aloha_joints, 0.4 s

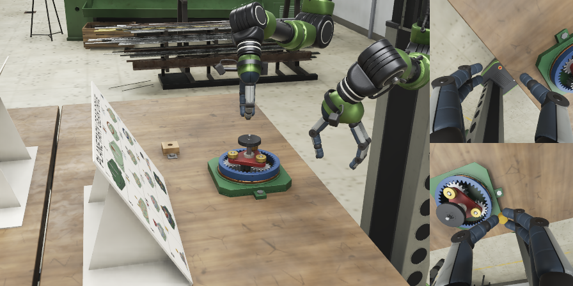R joints -30 9 101 25 -79 142, 478 62 136, 0 -1 -100, -33 -94 1, 7, tips 0 -12 144, 12 10 146, -12 12 146. L joints 33 -11 119 41 -100 105, 378 331 112, 0 0 -100, 62 -78 0, 64, tips 0 41 145, 12 -40 147, -12 -39 147. Torso joints 761. Base. Camera 1010 1247 622, -32 -86 -41, -94 35 0
[0.582, -0.196, 2.078, 0.711, -1.750, 1.841, 0.50, 0.000, 0.041, 0.145, 0.012, -0.040, 0.147, -0.012, -0.039, 0.147, -0.527, 0.163, 1.757, 0.433, -1.379, 2.471, 0.05, 0.000, -0.012, 0.144, 0.012, 0.010, 0.146, -0.012, 0.012, 0.146, 0.761, 0.000, 0.000, 0.000]

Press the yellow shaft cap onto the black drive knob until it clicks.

[0.583, -0.197, 2.079, 0.712, -1.751, 1.841, 0.51, 0.000, 0.042, 0.145, 0.012, -0.041, 0.147, -0.012, -0.040, 0.147, -0.634, 0.392, 1.453, 0.453, -1.312, 2.424, 0.00, 0.000, 0.000, 0.139, 0.012, -0.003, 0.141, -0.012, 0.002, 0.142, 0.761, 0.000, 0.000, 0.000]
